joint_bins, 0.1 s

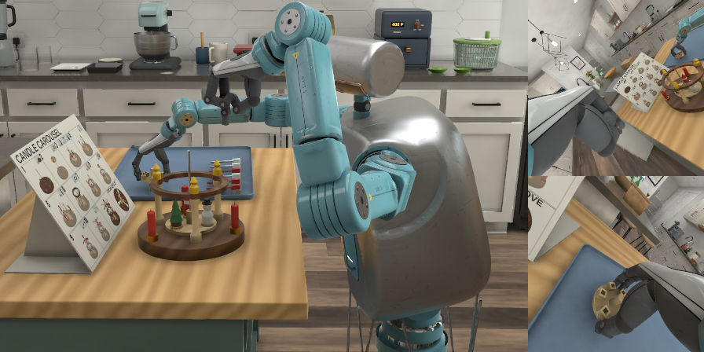R joints 106 54 -88 73 67 -61 39, 702 -421 45, 0 0 -100, 97 -26 0, 68, tips 15 4 124, 24 87 125, 6 86 125. L joints 120 67 -31 110 102 -106 25, 420 316 381, 23 -11 -97, -87 42 -26, 0, tips 21 -44 80, 17 -47 124, 6 -43 74. Torso joints 144. Base. Camera 327 1444 626, 2 -96 -30, -100 -2 0

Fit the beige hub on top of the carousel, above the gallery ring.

128 128 128 128 128 128 128 138 128 132 128 127 126 128 128 127 128 128 128 128 128 128 128 128 0 128 128 128 128 128 128 128 128 128 128 128 128 128
